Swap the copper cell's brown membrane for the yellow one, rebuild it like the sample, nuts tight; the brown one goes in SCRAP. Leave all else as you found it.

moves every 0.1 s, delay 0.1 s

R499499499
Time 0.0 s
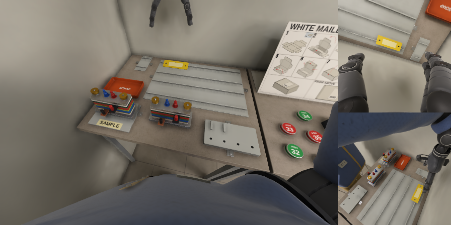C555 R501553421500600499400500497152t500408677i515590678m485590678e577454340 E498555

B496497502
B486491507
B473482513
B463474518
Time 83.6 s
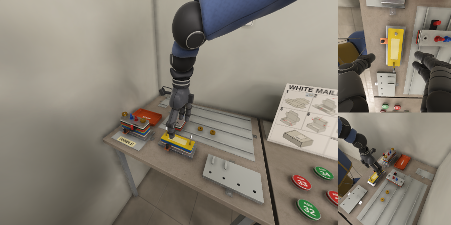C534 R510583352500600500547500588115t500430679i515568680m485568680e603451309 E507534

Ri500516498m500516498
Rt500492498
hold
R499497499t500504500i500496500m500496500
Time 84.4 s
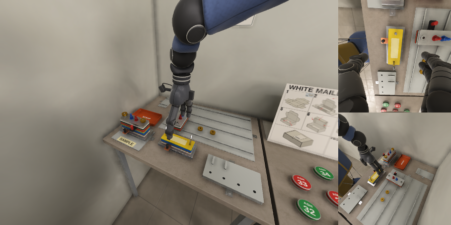C534 R510579352500600500549500587137t500419677i515579679m485579679e604450307 E507534

R503503522500523500500t500507500i500489500m500489500
R504510531500532500500t500506500i500488500m500488500e498513519
R506514539500540500500t500507500i500488500m500488500e497517524
R506516543500545500500t500507500i500488500m500488500e498522527
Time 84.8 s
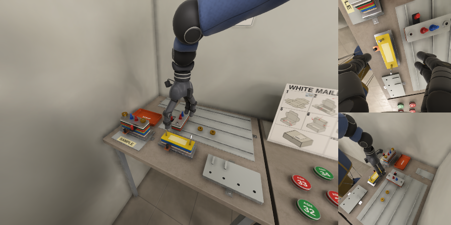C534 R512581363500600500578500563115t500428677i515566678m485566678e604453311 E507534

R507517546501548500500t500508500i500488500m500488500e498525529
R508517546501548499500t500508500i500488500m500488500e498526528
R507515543501546499500t500509500i500488500m500488500e498525527
R506514539501542500500t500509500i500495500m500495500e498525524
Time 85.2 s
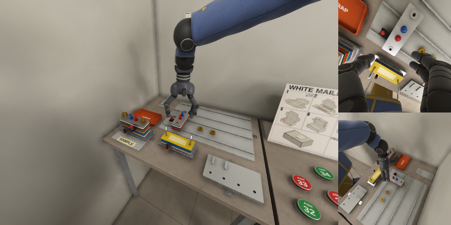C534 R515589382500600499600500498091t500437677i515551678m485551678e602463322 E507534

R504511531501533500500t500510500i500496500m500496500
R503510521501523500500t500509500i500498500m500498500
R501509511502512499500t500510500
R500510504501505499500t500502500i500496500m500496500
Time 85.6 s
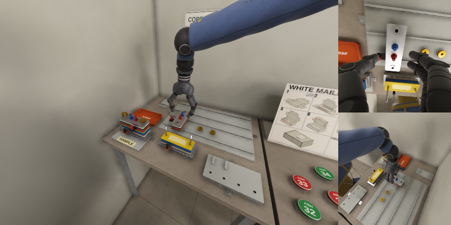C534 R517594394500600499590500456075t500448677i515546678m485546678e602471330 E507534

R498505500501501500500t500502500i500499500m500499500
Rt500503500i500497500m500497500
R499499499t500503500i500501500m500501500
hold
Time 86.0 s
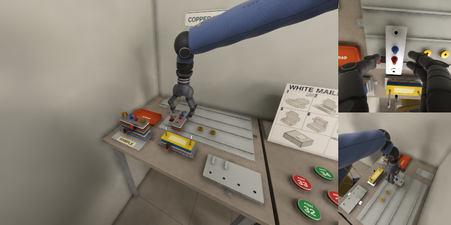C534 R517596394500600500589500454068t500453677i515544678m485544678e602473332 E507534

hold
hold
R499506500
R499513500
R499517500
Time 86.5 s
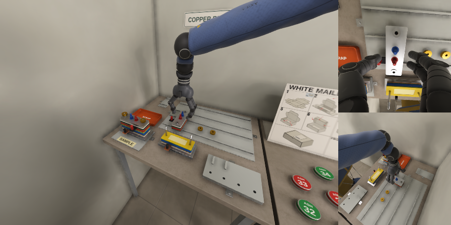C534 R517598395500600500589500454068t500454677i515545678m485545678e602474333 E507534

R499517499
R499518499
R499518499e498509508
R499515499e497507507
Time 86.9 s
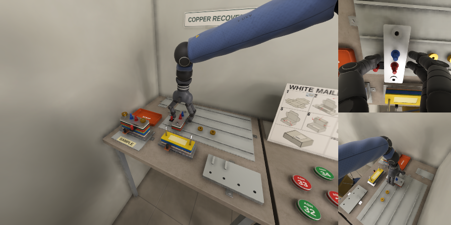C534 R517607395500600500589500454068t500454677i515545678m485545678e602478336 E507534

R499511499e499508506
R499508499
R500506499500500500500
R499503499
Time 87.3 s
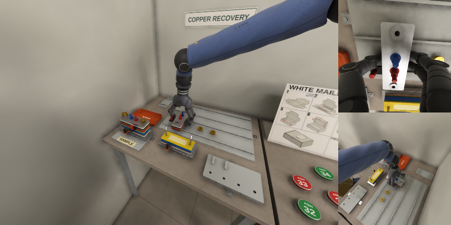C534 R517612395500600500589500454068t500454677i515545678m485545678e601481338 E507534

hold
hold
hold
Rt500505500i500495500m500495500
hold
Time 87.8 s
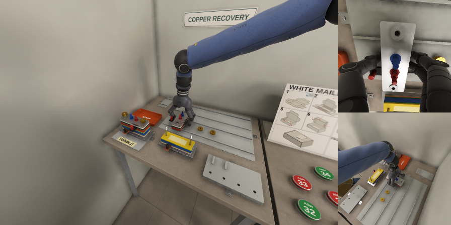C534 R517612395500600500589500454068t500454677i515545678m485545678e601481338 E507534

Rt500505500i500495500m500495500
Rt500505500i500495500m500495500
Rt500506500i500495500m500495500
Rt500506500i500495500m500495500
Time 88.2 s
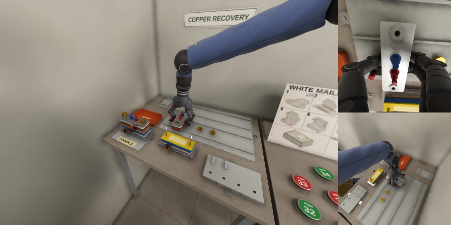C534 R517612395500600500589500454056t500460677i515539678m485539678e601481338 E507534

Rt500506500i500499500m500499500
Rt500507498i500494499m500495499
Rt500514496i500489498m500489498
Rt500520494i500483496m500483496
hold
Rt500520494i500483496m500483496
R499496499
R499493499
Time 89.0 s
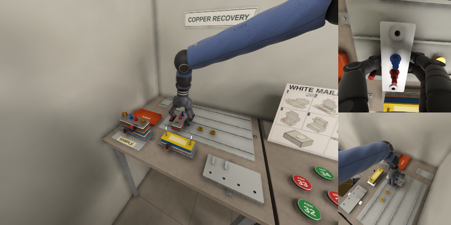C534 R517612395500600500589500454050t500464677i515537678m485537678e601481338 E507534

R499490499
R499487499
R499484499
R499478500
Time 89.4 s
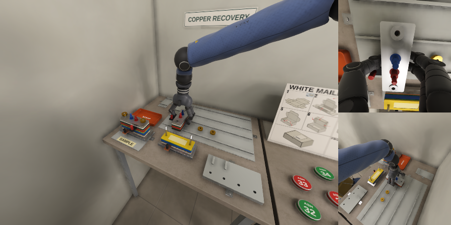C534 R517609394500600500589500454050t500464677i515537678m485537678e602480337 E507534

R499477500
R499481499
R499488499
hold
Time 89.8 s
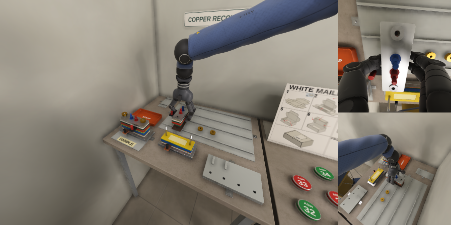C534 R517602395500600500589500454050t500464677i515537678m485537678e602476335 E507534

hold
hold
R499491497500499500500
R499485495500496500500
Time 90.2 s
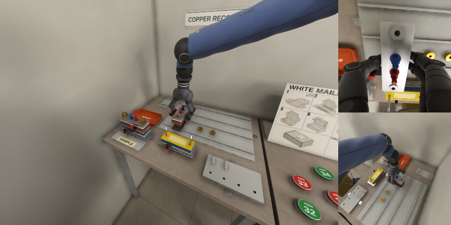C534 R517602395500600500589500454050t500464677i515537678m485537678e602476334 E507534

R498484490500491499500
R496487483500484499500e498488491
R494488476500477500500e500486488
R494486472500472500500e502484485
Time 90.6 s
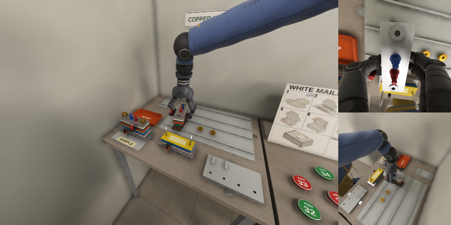C534 R517597390501600500596499471050t500464677i515537678m485537678e602472331 E507534

R494485469500469500500e502484484
R494485468500468500500e502484483
R494485468500468500500e502484483
R494485468499468500500e502484483
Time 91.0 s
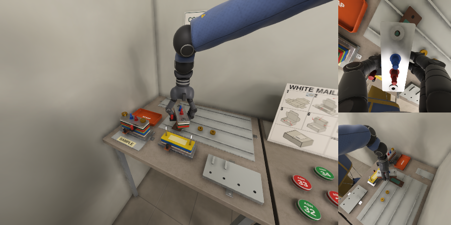C534 R515592377501600501599499516050t500464677i515537678m485537678e602464324 E507534

R494485468499468500500e502485483
R494485468499468500500e502486483
R494485469500469500500e502486483
R494486469500469500500e502487483
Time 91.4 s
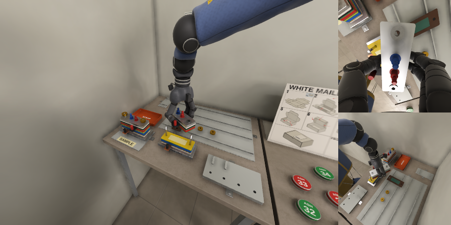C534 R513587364501600500581499559050t500464677i515537678m485537678e603457316 E507534

R494487471499472500500e502489485
R495489476499476500500e502491487
R496493484499483500500e502495493
R498499490500490500500e501500499
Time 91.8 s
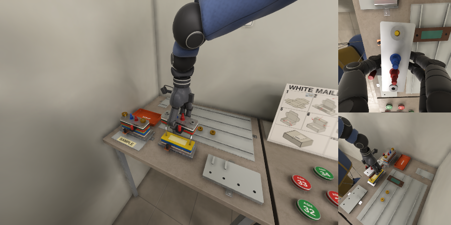C534 R511583353500600500552499585050t500464677i515537678m485537678e603452309 E507534

R498506495e501504504
R499509498e500506507
R499505499e500505505
Re501502502
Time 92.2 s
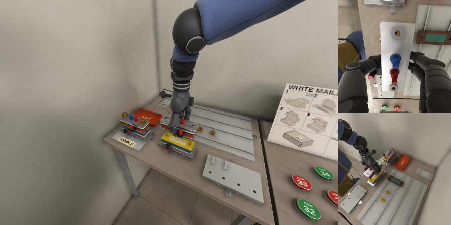C534 R511587351501600500547499588050t500464677i515537678m485537678e603452310 E507534

hold
R499497499
R499498499
R499499499500500501500
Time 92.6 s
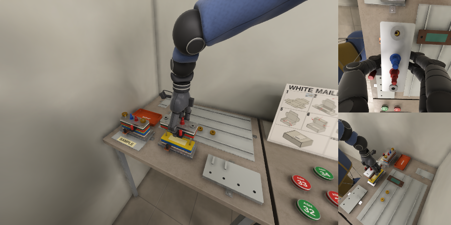C534 R511587351500600500547499588050t500464677i515537678m485537678e603452310 E507534

R498500498500500502500
R499501498
R499501499
R499501499
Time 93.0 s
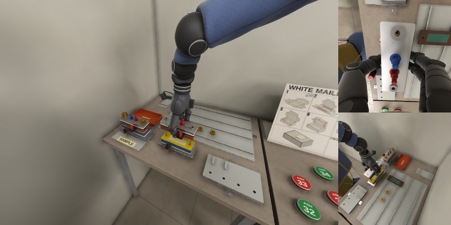C534 R510588351498600500547500588050t500464677i515537678m485537678e605454311 E507534

R499500499
R499500499
R499501499
hold
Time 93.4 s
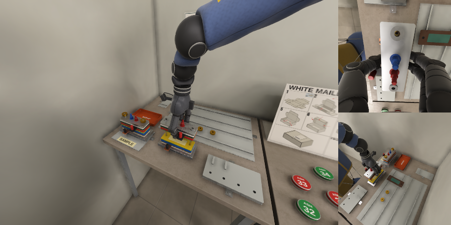C534 R510590351499600500547500588050t500464677i515537678m485537678e605454312 E507534

R499499499
hold
hold
hold
R499500499
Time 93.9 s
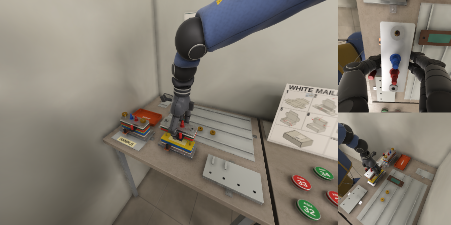C534 R510590351499600500547500588050t500464677i515537678m485537678e605455313 E507534

R499502499
R499503499
R499503499
R499502499e499502502
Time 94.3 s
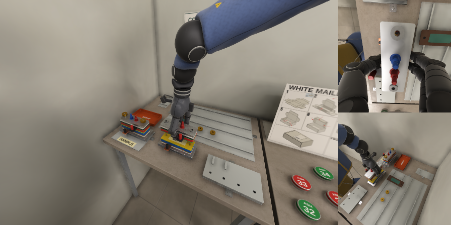C534 R510592351499600500547500588050t500464677i515537678m485537678e605456314 E507534

R500501500e500501501
R501499500e502501500
Re503502500
R501497499
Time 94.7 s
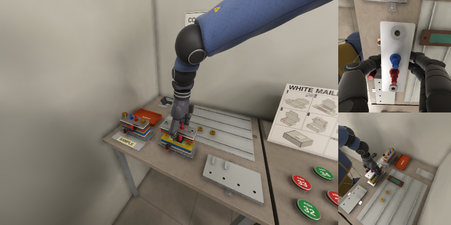C534 R511594351498600500547500588050t500464677i515537678m485537678e604456314 E507534

hold
hold
R497497498
R495497497
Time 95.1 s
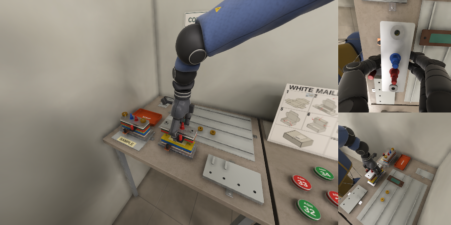C534 R511594351498600500547500588050t500464677i515537678m485537678e605456314 E507534

R495497497
hold
R497497498
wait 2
R499497499
R501497500
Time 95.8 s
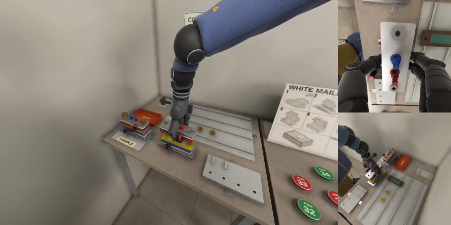C534 R510594351499600500547500588050t500464676i515537678m485537678e603456314 E507534

hold
R500497500
R499497500
hold
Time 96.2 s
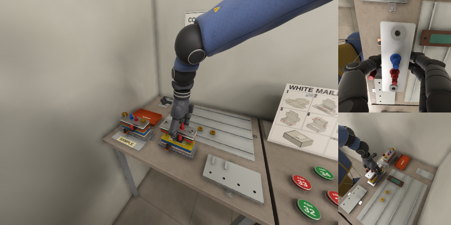C534 R510594351498600500547500588050t500464676i515537678m485537678e604456315 E507534

hold
R499498499
hold
R499499498
R499499498
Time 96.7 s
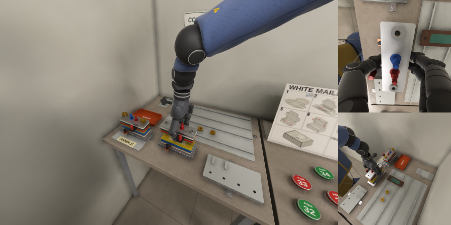C534 R510594351498600500547500588050t500464676i515537678m485537678e604456315 E507534

R499499499
R499500500
R499500499
R499500499
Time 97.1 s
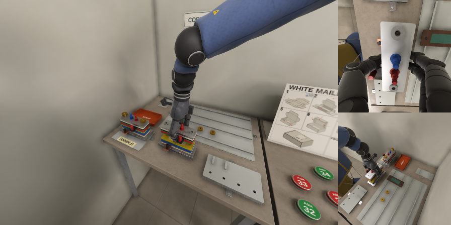C534 R510595351498600500547501588050t500464676i515537678m485537678e604457315 E507534

R499500499
R499501499
R499501499
R499501499
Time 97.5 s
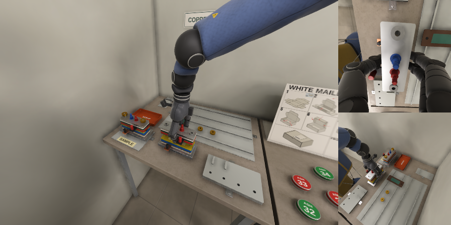C534 R510597351498600500547500588050t500464676i515537678m485537678e604458316 E507534

hold
hold
hold
R499498500
R499500500
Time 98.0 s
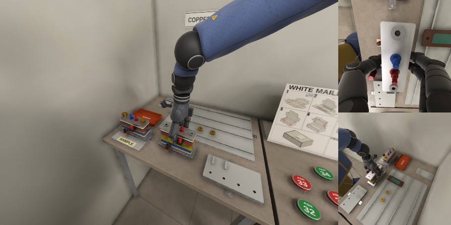C534 R510597351498600500547500588050t500464676i515537678m485537678e604458317 E507534

R499501499
R499500499
R499500499e499500500
R499500499
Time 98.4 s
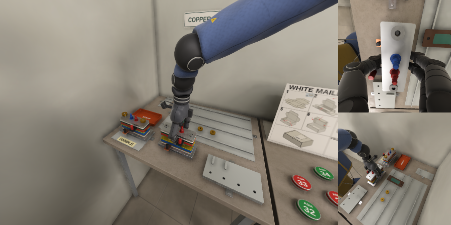C534 R510599351498600500547501588050t500464676i515537678m485537678e604459318 E507534

R499500499
hold
R499499499
hold
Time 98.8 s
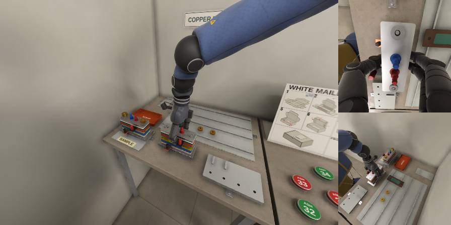C534 R511600351499600500547500588050t500464676i515537678m485537678e603459318 E507534

hold
hold
R499500500
R499503500
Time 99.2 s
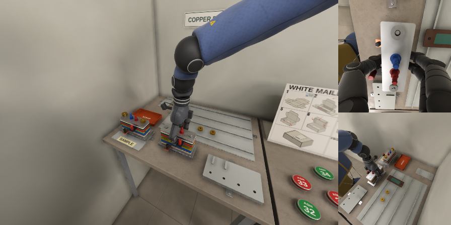C534 R510600351499600500547500588050t500464676i515537678m485537678e603459318 E507534

R499505499
R499504499
R499504499
R499504499
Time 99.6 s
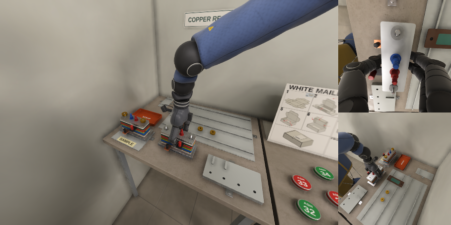C534 R510603351499600500547500588050t500464676i515537678m485537678e602460320 E507534

hold
R499499499
hold
hold
R499497499
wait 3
R499499499t500516496i500485496m500485496
Rt500507499i500494499m500494499
Rt500499500i500501500m500501500
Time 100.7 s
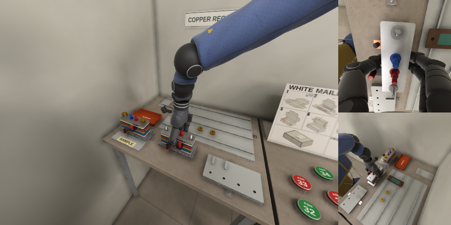C534 R510604351498600500547500588052t500463677i515537678m485537678e602461321 E507534

Rt500498500i500502500m500502500
Rt500497500i500503500m500503500
Rt500497500i500504500m500504500
Rt500492500i500507500m500507500
Ri500505500m500505500
hold
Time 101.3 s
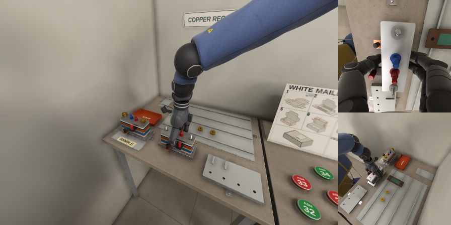C534 R510604351498600500547500588063t500457677i515543678m485543678e602461321 E507534

hold
hold
R499493500
R499485500
R499474499
